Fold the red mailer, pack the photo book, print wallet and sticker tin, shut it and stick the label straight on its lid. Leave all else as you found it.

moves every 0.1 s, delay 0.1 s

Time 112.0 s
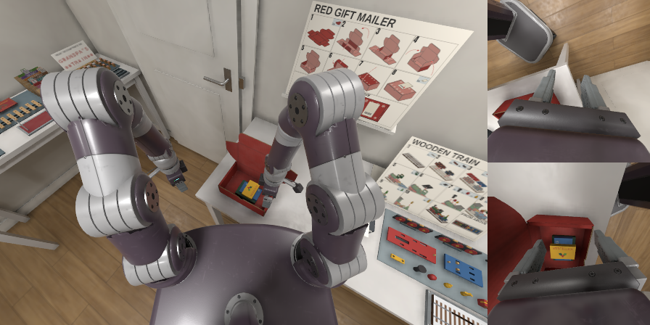C558 R527674322500600501471500404094e533549305 L440670331500600500450500587050e445548305 E500557

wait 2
B500500499
B499504493
B498512480
B497520465
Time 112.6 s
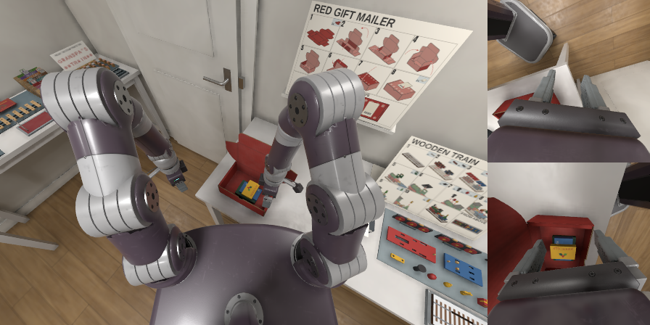C558 R527674322500600501471500404094e533549305 L440670331500600500450500587050e445548305 E500557

R497499499500500499500 B497527452
B496534441
B496538433
B496541427
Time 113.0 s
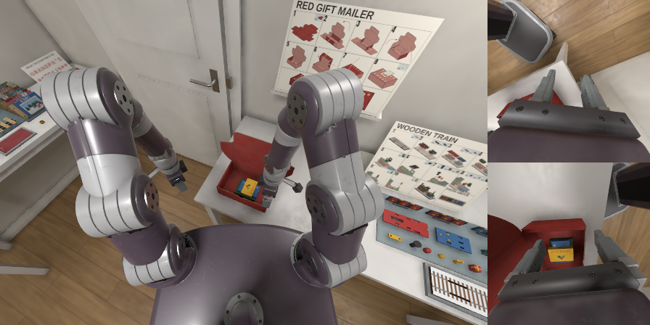C558 R527674322500600500471501404094e533549306 L440670331500600500450500587050e445548306 E500557

B496542425
R501500499 B495542426
B495538431
B496535438
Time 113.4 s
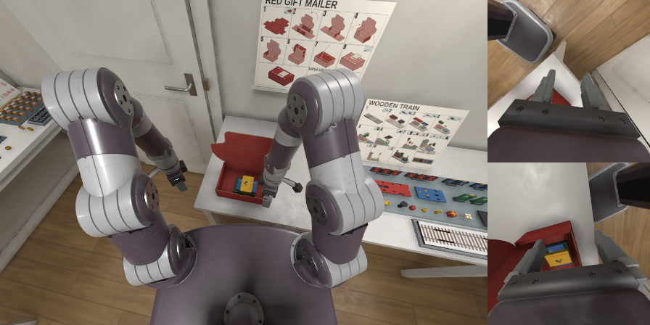C558 R527674322500600500471501404094e533549306 L440671331500600500450501587050e446548306 E500557

B497529449
B497522461
B498513475
B499506489
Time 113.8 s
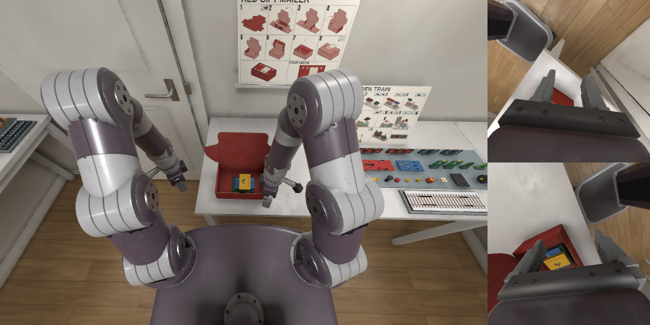C558 R528674322501600500471501404094e534550306 L441671331501600500450501587050e446548306 E500557

hold
hold
hold
hold
